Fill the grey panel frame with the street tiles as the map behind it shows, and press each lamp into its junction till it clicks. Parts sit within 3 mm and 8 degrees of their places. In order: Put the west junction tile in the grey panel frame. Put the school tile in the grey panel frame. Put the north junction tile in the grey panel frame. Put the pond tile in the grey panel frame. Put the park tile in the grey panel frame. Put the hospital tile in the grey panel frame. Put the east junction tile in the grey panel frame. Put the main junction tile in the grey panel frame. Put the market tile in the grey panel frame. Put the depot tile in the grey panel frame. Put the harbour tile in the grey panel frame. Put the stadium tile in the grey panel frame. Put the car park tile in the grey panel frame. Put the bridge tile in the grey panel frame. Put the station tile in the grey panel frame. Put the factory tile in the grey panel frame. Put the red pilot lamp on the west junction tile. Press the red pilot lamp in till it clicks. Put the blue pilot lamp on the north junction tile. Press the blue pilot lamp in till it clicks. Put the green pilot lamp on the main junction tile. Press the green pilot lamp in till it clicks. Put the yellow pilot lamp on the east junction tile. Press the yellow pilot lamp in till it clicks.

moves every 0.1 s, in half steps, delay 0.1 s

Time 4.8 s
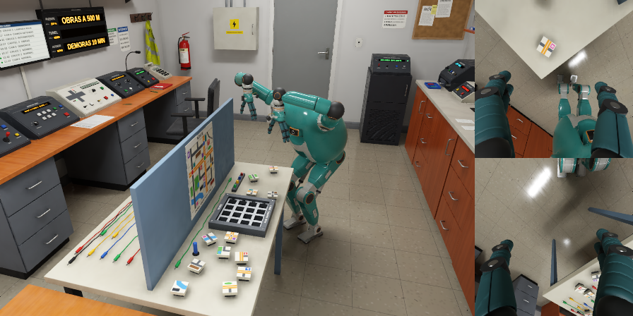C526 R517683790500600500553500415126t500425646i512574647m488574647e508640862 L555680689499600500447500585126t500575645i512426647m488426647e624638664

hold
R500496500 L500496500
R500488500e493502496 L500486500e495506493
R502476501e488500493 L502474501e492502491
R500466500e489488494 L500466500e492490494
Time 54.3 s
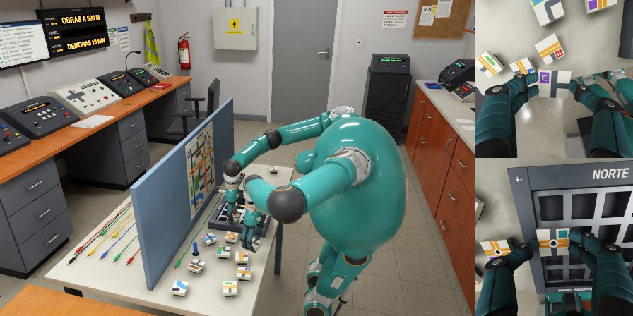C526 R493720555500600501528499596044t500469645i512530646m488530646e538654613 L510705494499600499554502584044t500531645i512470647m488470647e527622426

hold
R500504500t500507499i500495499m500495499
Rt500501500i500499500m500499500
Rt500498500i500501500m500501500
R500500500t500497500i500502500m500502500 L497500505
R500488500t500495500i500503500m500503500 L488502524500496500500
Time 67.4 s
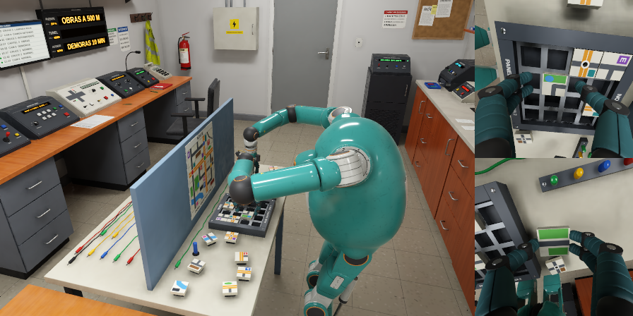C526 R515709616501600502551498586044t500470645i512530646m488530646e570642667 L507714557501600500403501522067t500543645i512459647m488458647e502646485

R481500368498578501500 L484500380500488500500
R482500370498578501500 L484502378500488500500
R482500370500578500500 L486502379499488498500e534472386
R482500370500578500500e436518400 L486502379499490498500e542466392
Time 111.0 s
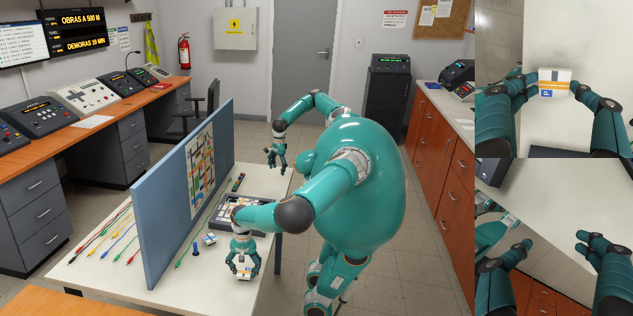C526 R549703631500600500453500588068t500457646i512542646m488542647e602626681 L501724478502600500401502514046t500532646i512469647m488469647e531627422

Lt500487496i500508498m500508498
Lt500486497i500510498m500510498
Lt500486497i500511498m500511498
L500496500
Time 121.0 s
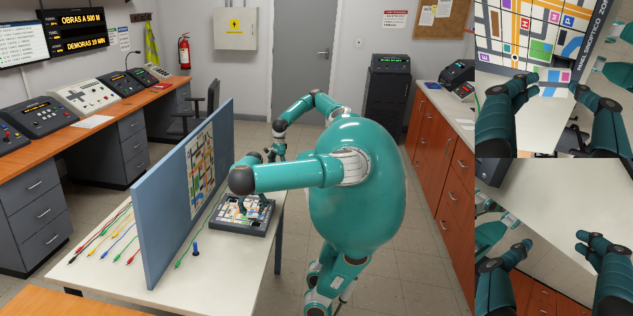C526 R549703631500600500453500588068t500457646i512542646m488542647e602626681 L514708547498600500599502483044t500531645i512470646m488470647e501632475

L509518504
L501510502500502500500
hold
L500500500
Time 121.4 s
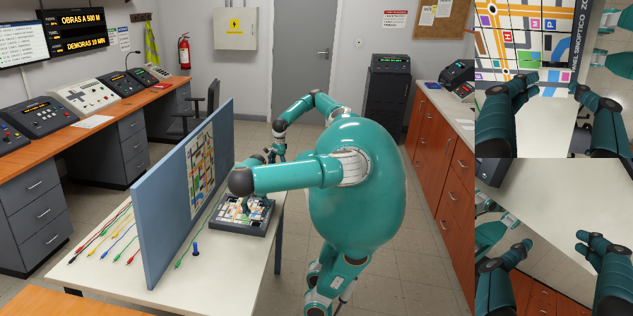C526 R549703631500600500453500589068t500457646i512542646m488542647e602626681 L516711548499600501596501471044t500531645i512470646m488470647e501634477

hold
hold
L500516500
L502530501
L502534501
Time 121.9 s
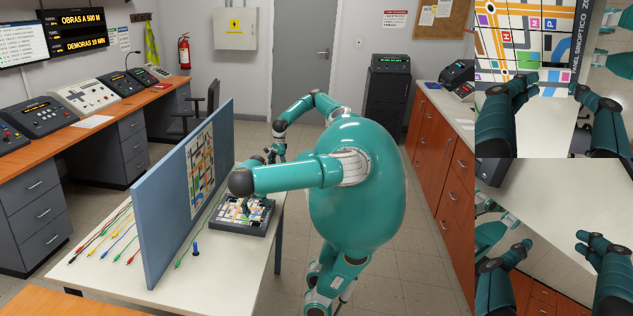C526 R549703631500600500453500589068t500457646i512542646m488542647e602626681 L516713548499600500596501471044t500531645i512470647m488470647e501635477

L501528502
L500522500
L500516500
L500508500
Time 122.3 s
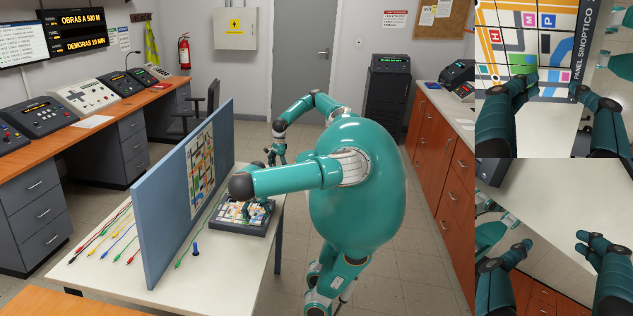C526 R549703631500600500453500589068t500457646i512542646m488542647e602626681 L516719548499600500596501472044t500531645i512470647m488470647e501639478

L500504500
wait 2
Lt500493499i500505499m500505499
L500502500t500501500i500501500m500501500
Lt500502500i500498500m500498500
L500500500t500503500i500497500m500497500
L500488500t500503500i500496500m500496500
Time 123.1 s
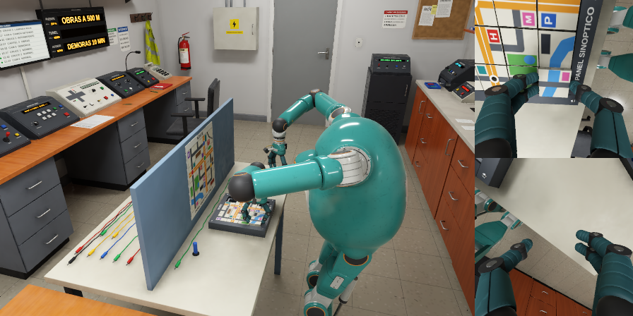C526 R549703631500600500453500589068t500457646i512542646m488542647e602626681 L516719548499600501596501472047t500533645i512469647m488469647e501639478

L499474496500498500500t500508500i500492500m500492500
L495462476500486500500t500509500i500491500m500491500
L493460448499472498500e505464446
L489466412499458498500
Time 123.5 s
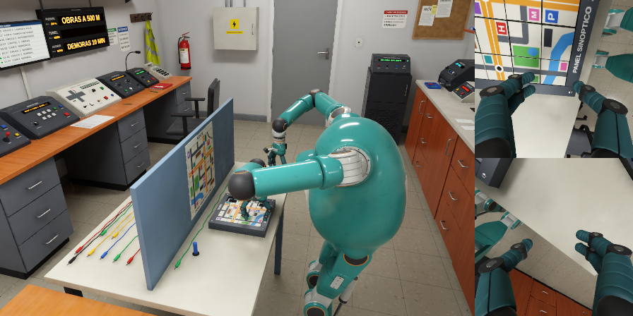C526 R549703631500600500453500589068t500457646i512542646m488542647e602626681 L516713545499600500598501478062t500540645i512461647m488461647e501636475

L485474384499450498500
L484476371499448498500
L484476371499446498500
L485476373498446501500
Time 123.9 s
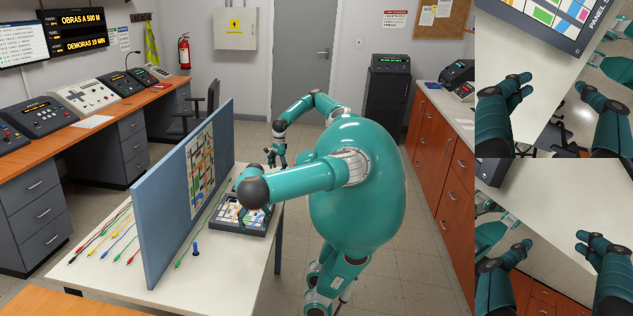C526 R549703631500600500453500589068t500457646i512542646m488542647e602626681 L512707520500600501599500515067t500543645i512459647m488459647e508629452

L484476378498450501500
L488482401499460498500
L493488431499472498500
L495494466498486501500
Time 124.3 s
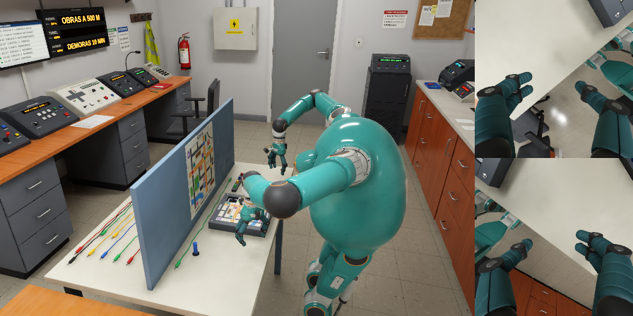C526 R549703631500600500453500589068t500457646i512542646m488542647e602626681 L510703497500600501588499547067t500543645i512459647m488459647e524620429

hold
hold
L500500500
hold
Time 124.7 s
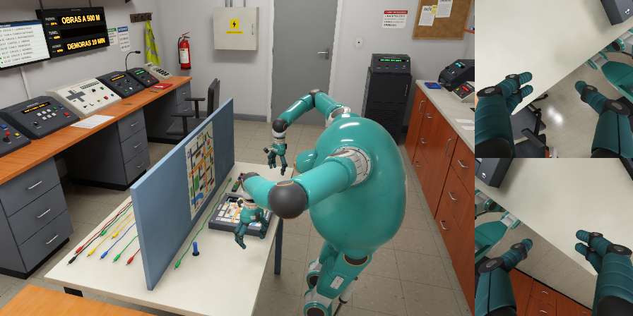C526 R549703631500600500453500589068t500457646i512542646m488542647e602626681 L509703494500600500587500550067t500543645i512459647m488459647e528619426

B500499500
B500497500
B500495500
B500492500
B500490500
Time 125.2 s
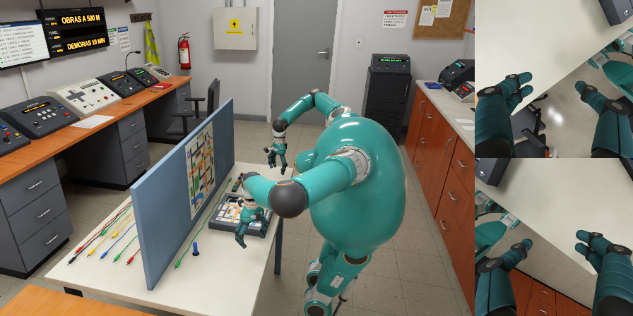C526 R550703632500600500453500589068t500457646i512542646m488542647e603626682 L510703495500600500587500550067t500543645i512459647m488459647e528619427

B500489500
B500487500
B500485500
B500483500
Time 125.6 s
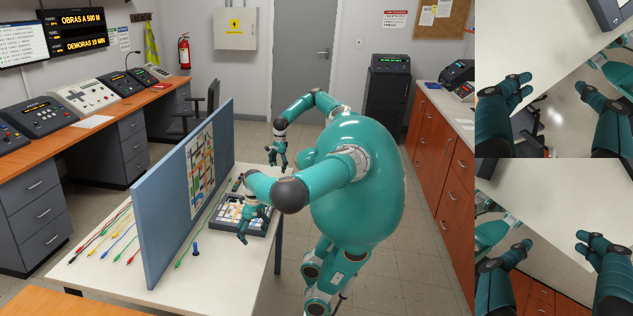C526 R551703637500600500453500588068t500457646i512542646m488542647e604626686 L511703500500600500587500550067t500543645i512459647m488459647e529619432

B500481500
B500479500
B500477500
B500475500
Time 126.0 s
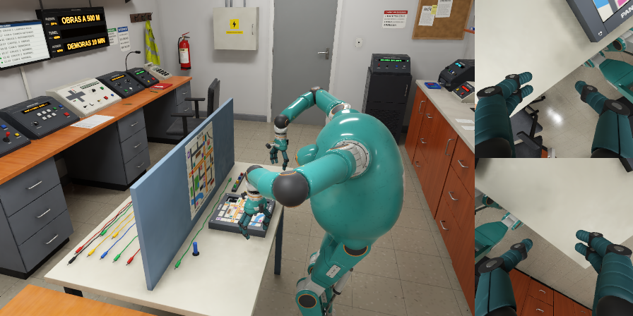C526 R553703645500600500453500588068t500457646i512542646m488542647e606626694 L513703509500600500587500550067t500543645i512459647m488459647e531619440

B500474500
B500472500
B500471500
B500469500
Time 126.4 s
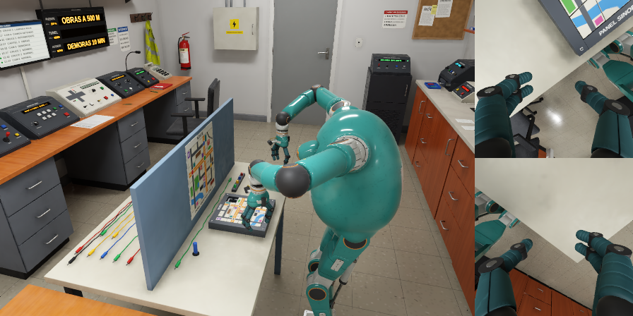C526 R557703656500600500453500588068t500457646i512542646m488542647e609626705 L517703520500600500587500550067t500543645i512459647m488459647e535619450

B500468500
B500467500
B500466499
B500464499
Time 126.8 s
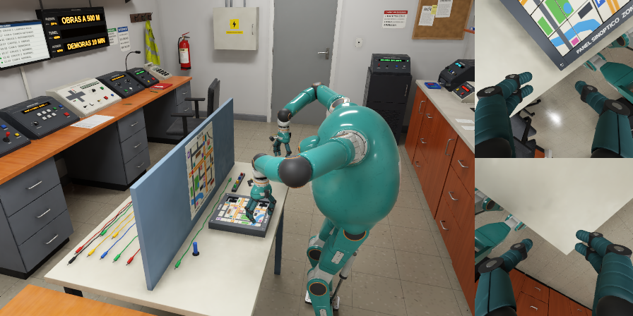C526 R561703670500600500453500589068t500457646i512542646m488542647e613626718 L521703533500600500587500550067t500543645i512459647m488459647e538619464

B500463500
B500462500
B500462500
B500461500
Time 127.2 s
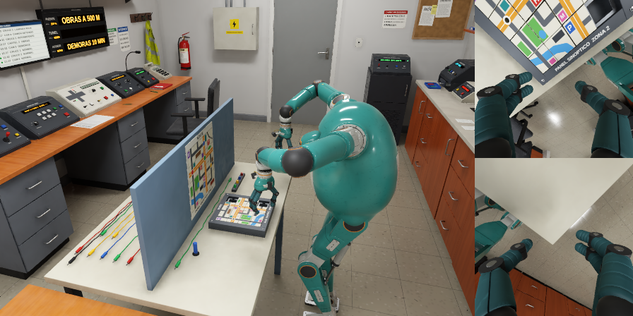C526 R565703685500600500454500589068t500457646i512542646m488542647e618626733 L525703549500600500587500550067t500543645i512459647m488459647e543619479

B500460500
B500460500
B500460500
B500459500
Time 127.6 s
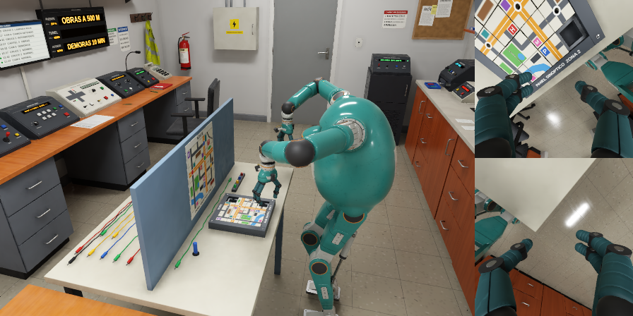C526 R570703702500600500454500589068t500457646i512542646m488542647e623626749 L530703565500600500587500550067t500543645i512459647m488459647e547619495

B500459500
B500459500
B500459500
B500459500
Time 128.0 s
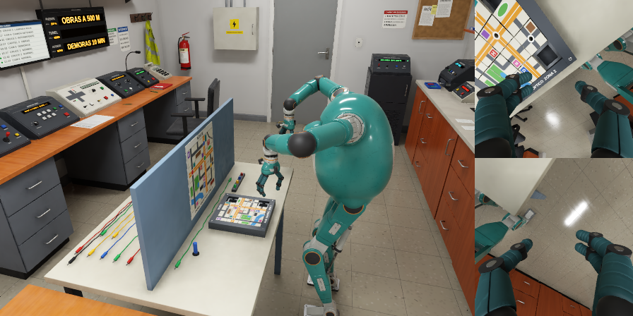C526 R575703719500600500454500589068t500457646i512542646m488542647e628626766 L535703582500600500587500550067t500543645i512459647m488459647e552619512

B500459500
B500459499
B500460499
B500461500
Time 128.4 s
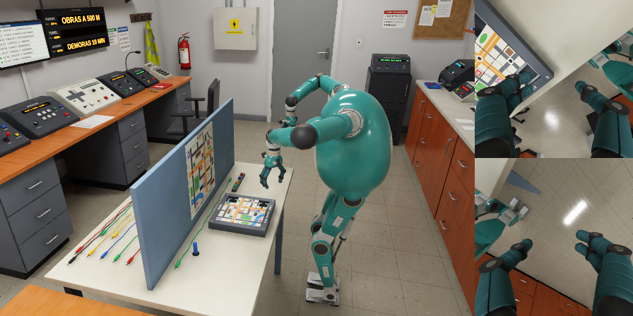C526 R580703736500600500454500589068t500457646i512542646m488542647e633626783 L540703599500600500587500550067t500543645i512459647m488459647e557619529

B500461500
B500462500
B500463500
B500464500
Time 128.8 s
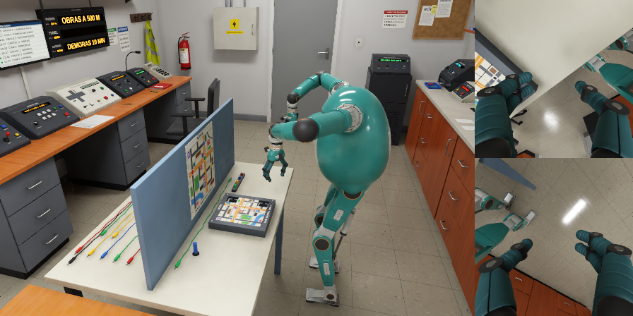C526 R585703752500600500454500589068t500457646i512542646m488542647e638626799 L544703615500600500587500550067t500543645i512459647m488459647e562619545

B500465500
B500467500
B500468500
B500469500
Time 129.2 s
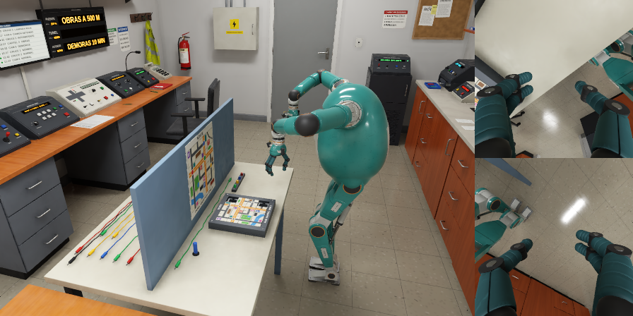C526 R589703766500600500454500589068t500457646i512542646m488542647e642626814 L548703630500600500587500550067t500543645i512459647m488459647e566619560

B500470500
B500471500
B500473500
B500475500
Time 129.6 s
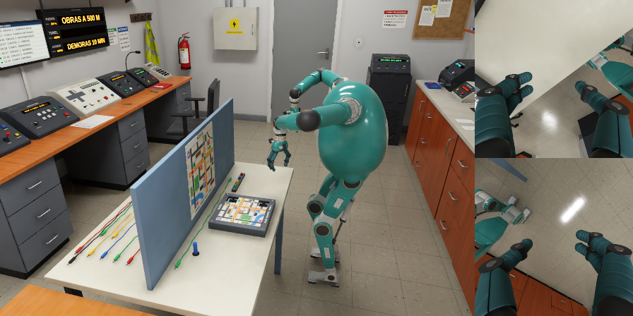C526 R593703778500600500454500589068t500457646i512542646m488542647e645626826 L552703642500600500587500550067t500543645i512459647m488459647e570619572

B500477500
B500479500
B500480500
B500482500
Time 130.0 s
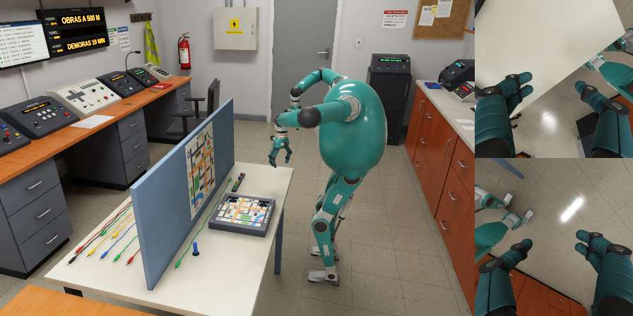C526 R595703788500600500454500589068t500457646i512542646m488542647e648626836 L555703651500600500587500550067t500543645i512459647m488459647e573619582

B500484500
B500486500
B500488500
B500490500
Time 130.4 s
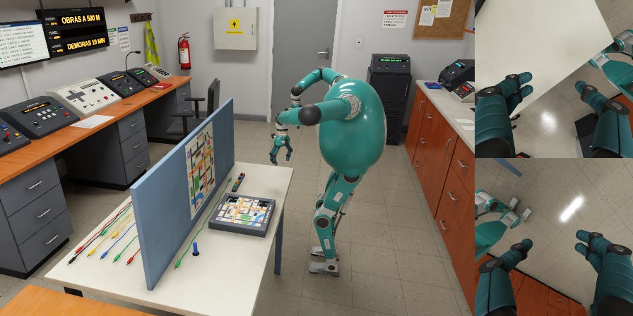C526 R597703794500600500454500589068t500457646i512542646m488542647e650626843 L557703658500600500587500550067t500543645i512459647m488459647e575619589

B500493499
B500495499
B500496500
hold
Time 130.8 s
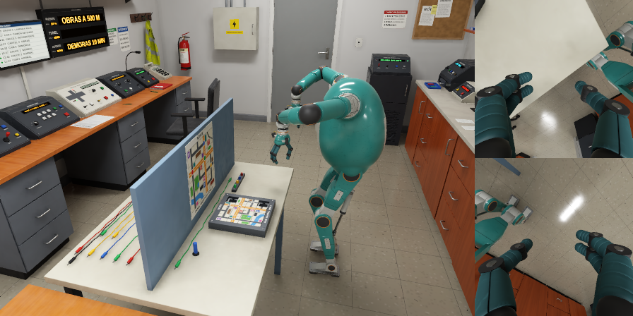C526 R598703797500600500454500589068t500457646i512542646m488542647e651626846 L557703661500600500587500549067t500543645i512459647m488459647e575619592

B502498503
B506495508
B511491514
B515487521
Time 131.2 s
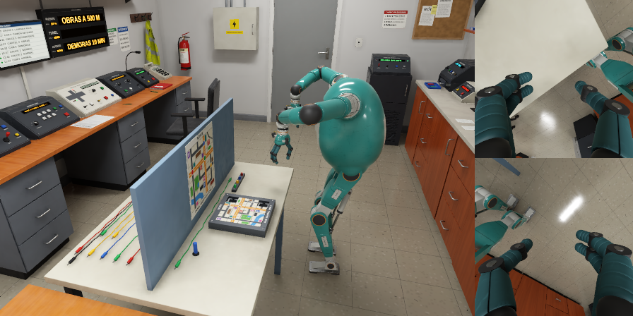C526 R596703798500600500452500588068t500457646i512542646m488542647e649626848 L557703661500600500586500551067t500543645i512459647m488459647e576619593

B520483527
B525480532
B529477537
B532474542
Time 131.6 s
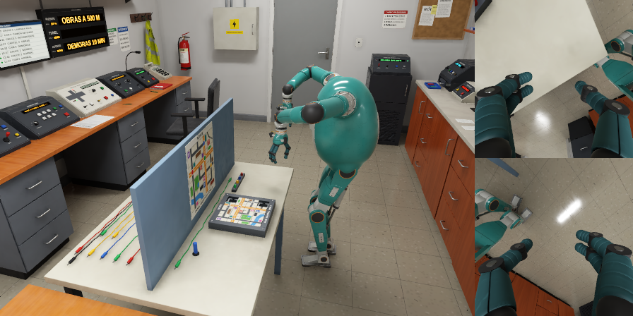C526 R582703803500600500445500584068t500457646i512542646m488542647e633626856 L555702663500600500582500558067t500543645i512459647m488459647e579619596

B535472547
B539470551
B541468554
B543466556
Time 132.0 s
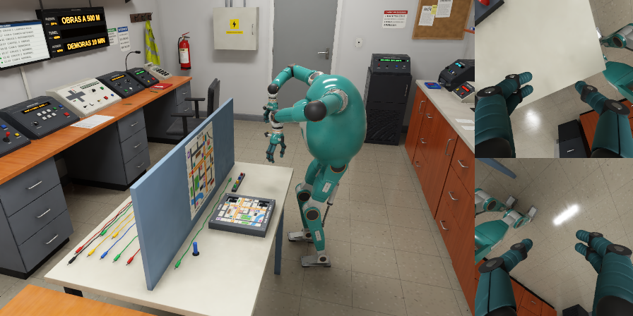C526 R557703808500600500434500575068t500457646i512542646m488542647e601626867 L550702665500600500572500569067t500543645i512459647m488459647e583619603

B545465558
B547464560
B547464561
B547464561
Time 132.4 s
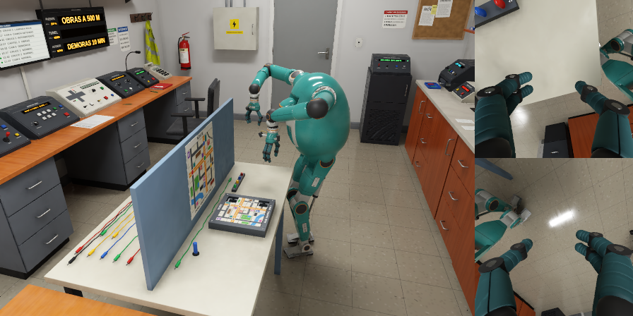C526 R525703809500600500422500562068t500457646i512542646m488542647e559626876 L544702668500600500559500581067t500543645i512459647m488459647e588619612

B546464560
B545465559
B544466557
B542467554
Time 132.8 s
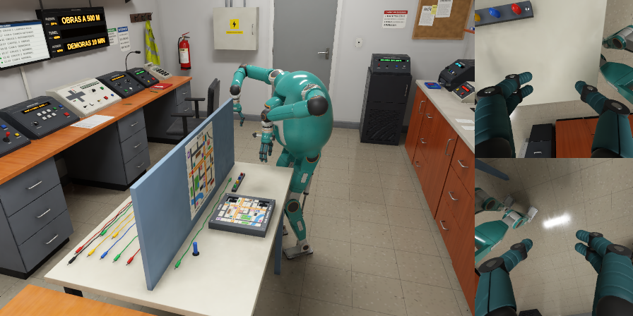C526 R494703805500600500412500547068t500457646i512542646m488542647e515626876 L537702669500600500544500590067t500543645i512459647m488459647e591619622

B539469551
B536471547
B533474543
B529477539
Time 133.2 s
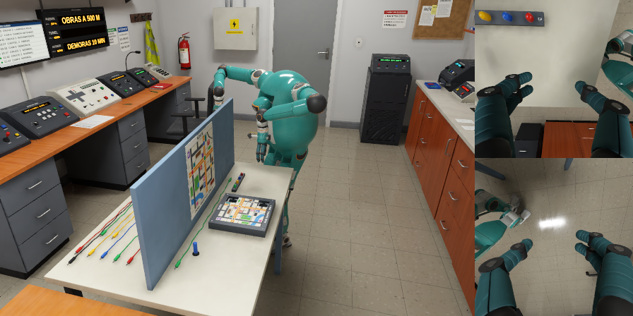C526 R468703797500600500406500533068t500457646i512542646m488542647e477626870 L532703669500600500530500595067t500543645i512459647m488459647e591619631

B525480534
B521483528
B516486522
B512490516
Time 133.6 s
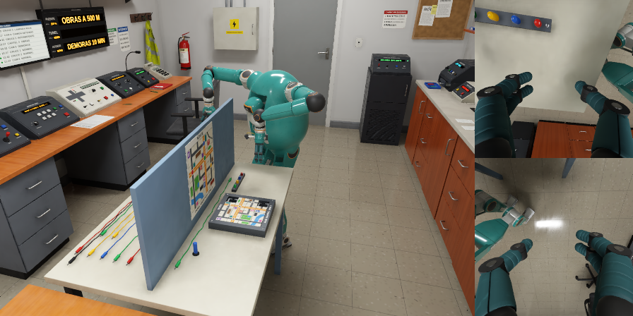C526 R453703789500600500403500524068t500457646i512542646m488542647e453626863 L528703669500600500520500598067t500543645i512459647m488459647e591619637

B507494509
hold
hold
hold
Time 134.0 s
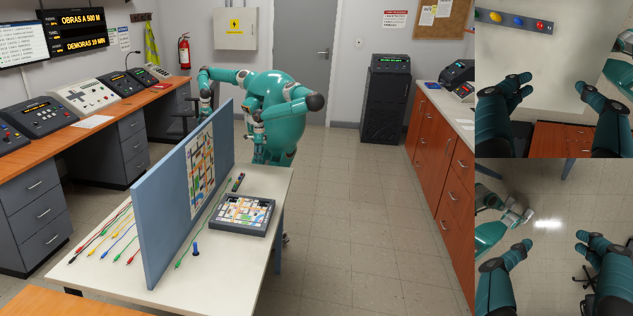C526 R449703788500600500402500522068t500457646i512542646m488542647e446626860 L527703669500600500518500598067t500543645i512459647m488459647e591619639

B500499502
B501497505
B500494508
B500492512
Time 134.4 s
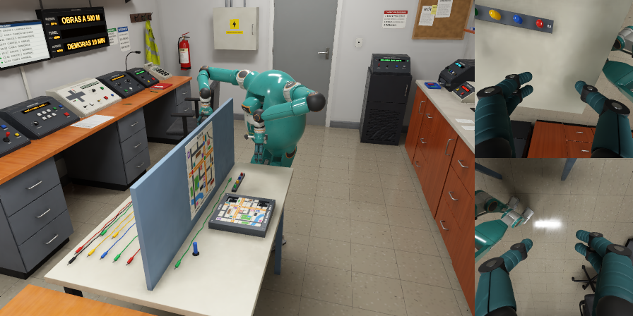C526 R449703787500600500402500521068t500457646i512542646m488542647e445626860 L528703669500600500517500598067t500543645i512459647m488459647e592619639

B499489517
B499487521
B499484525
B499482529
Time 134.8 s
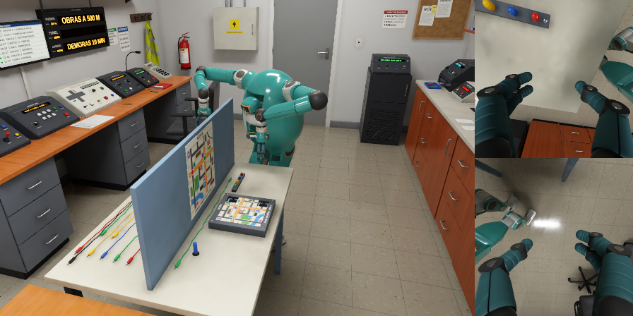C526 R446703786500600500401500516068t500457646i512542646m488542647e439626859 L531703672500600500512500599067t500543645i512459647m488459647e596619645

B499480532
B499477536
B499475539
B499473543
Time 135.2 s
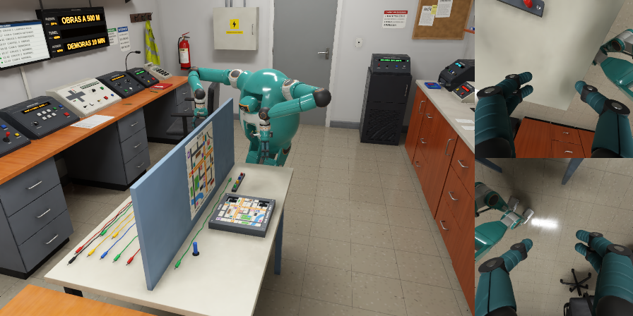C526 R440703783500600500400500506068t500457646i512542646m488542647e426626855 L536703678500600500502500600067t500543645i512459647m488459647e603619657

B499471546
B499469549
B499468551
B499466553
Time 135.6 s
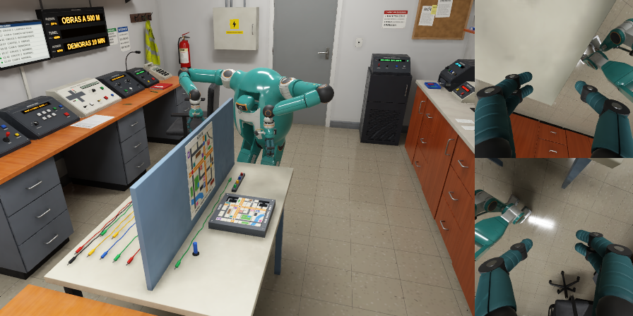C526 R432703778500600500400500492068t500457646i512542646m488542647e409626847 L543703688500600500488500599067t500543645i512459647m488459647e611619675

B499465556
B499464558
B499462560
B499461561
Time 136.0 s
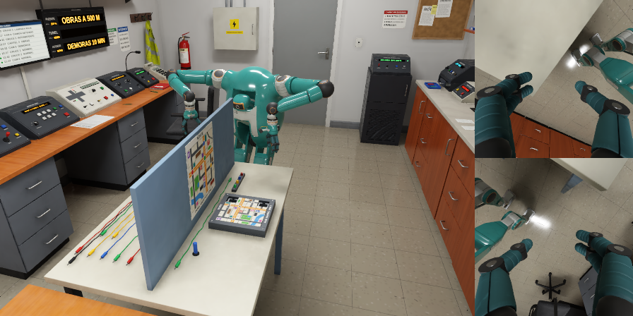C526 R424703770500600500403500475068t500457646i512542646m488542647e390626835 L548703700500600500471500596067t500543645i512459647m488459647e618619699

B499461562
B500460563
B500460564
B499460564
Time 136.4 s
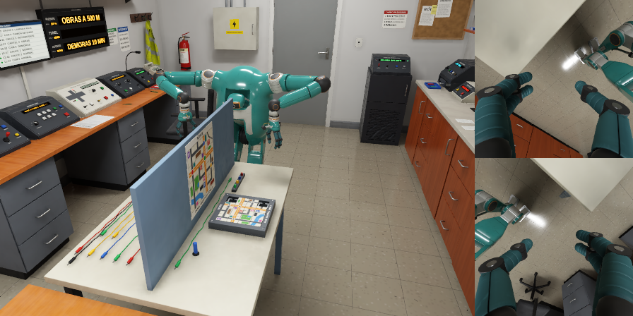C526 R417703760500600500410500457068t500457646i512542646m488542647e372626818 L552703715500600500454500589067t500543645i512459647m488459647e621619726

B499459564
B499459564
B499460564
B499461563
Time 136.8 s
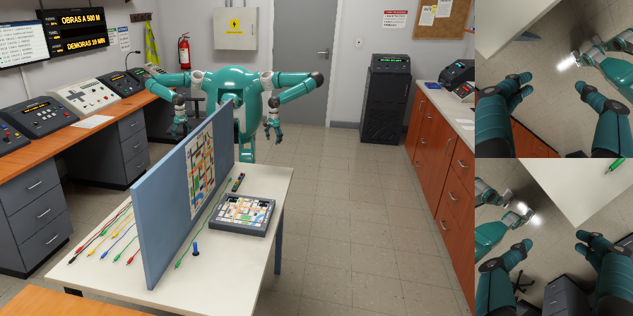C526 R412703749500600500420500441068t500457646i512542646m488542647e356626797 L553702730500600500438500578067t500543645i512459647m488459647e618619755

B499461562
B499461561
B499462560
B499464558
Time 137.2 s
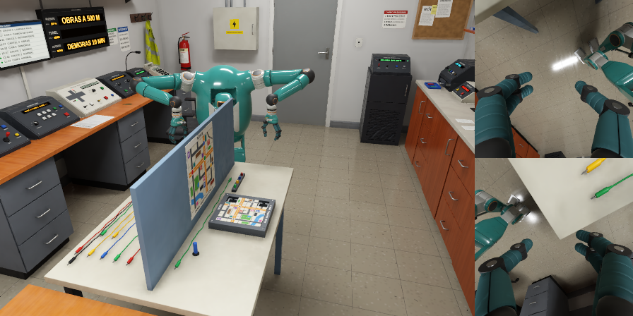C526 R409703737500600500432500427068t500457646i512542646m488542647e345626774 L551703745500600500424500565067t500543645i512459647m488459647e610619781

B499466555
B499467552
B499468550
B499469548
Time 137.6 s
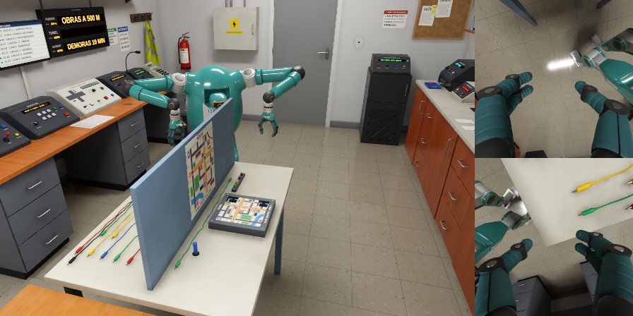C526 R408703727500600500445500417068t500457646i512542646m488542647e339626752 L547703757500600500415500552067t500543645i512459647m488459647e599619804

B499471545
B499474542
B499476539
B499478535
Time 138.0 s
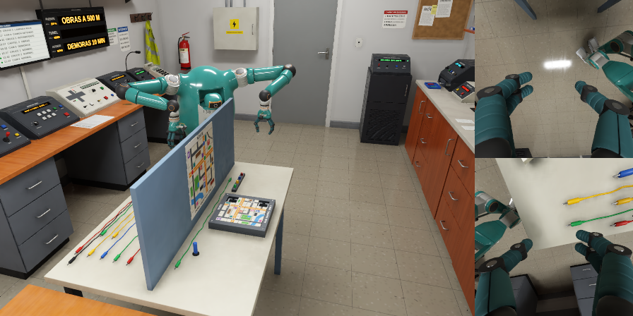C526 R409703718500600500456500410068t500457646i512542646m488542647e337626733 L542703767500600500408500540067t500543645i512459647m488459647e588619820

B499480531
B499483527
B499485524
B500488520
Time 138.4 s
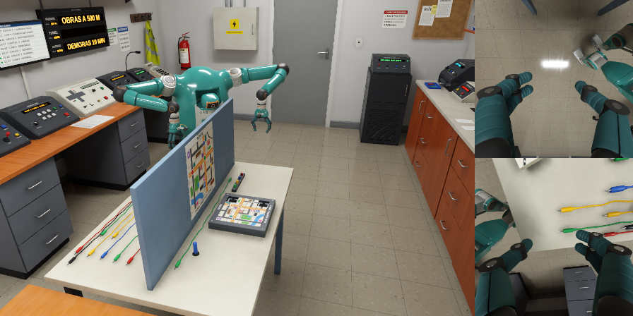C526 R410703712500600500465500406068t500457646i512542646m488542647e337626720 L538703773500600500405500532067t500543645i512459647m488459647e578619831

B500490516
B499493511
B499496507
hold
